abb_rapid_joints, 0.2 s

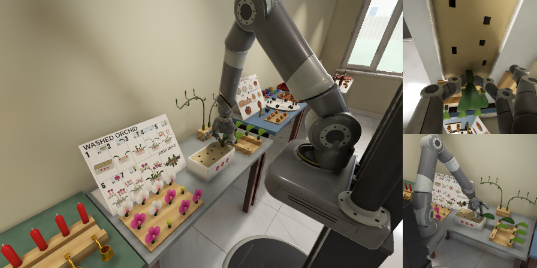R joints -20 36 -34 128 14 11 -28, 511 -153 106, 16 -30 -94, 99 7 15, 11, tips 0 -18 175, 30 95 176, 0 17 177, -30 95 176. Torso joints 752. Base. Camera 24 621 642, 56 -67 -48, -76 -65 3
MoveAbsJ [-20.3,35.9,-33.6,127.9,13.7,11.1,-27.6], vmax, fine, tool0;
g_MoveTo 11.0;
Set_thumb [0.0,-17.5,175.3];
Set_index [30.3,94.8,176.1];
Set_middle [0.0,16.8,177.2];
Set_ring [-30.3,94.8,176.1];
Set_torso [752.0];
Set_base [0.0,0.0,0.0];

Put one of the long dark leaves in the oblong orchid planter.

MoveAbsJ [-19.5,36.5,-32.7,127.9,14.1,10.3,-27.5], vmax, fine, tool0;
g_MoveTo 0.3;
Set_thumb [0.0,10.9,160.2];
Set_index [30.3,94.5,176.2];
Set_middle [0.0,-26.0,152.0];
Set_ring [-30.3,94.5,176.2];
